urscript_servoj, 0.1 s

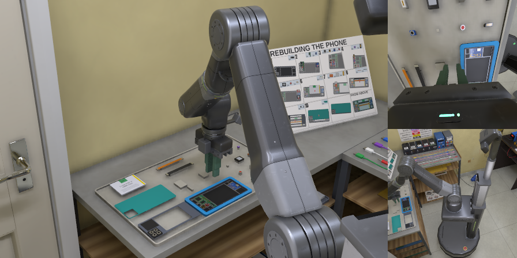R joints -4 51 79 0 49 -108, 609 -26 42, 0 0 -100, -93 -37 0, 19. Torso joints 503. Base. Camera -556 429 866, 83 -28 -48, -32 -95 1
servoj([-0.0696, 0.8979, 1.3874, 0.0038, 0.8562, -1.8776])
rq_move(210)
set_torso([0.503])
set_base([0.000, 0.000, 0.0000])

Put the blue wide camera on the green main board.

servoj([-0.0270, 0.9706, 1.2223, 0.0011, 0.9446, -1.9182])
set_base([0.000, 0.000, -0.0001])
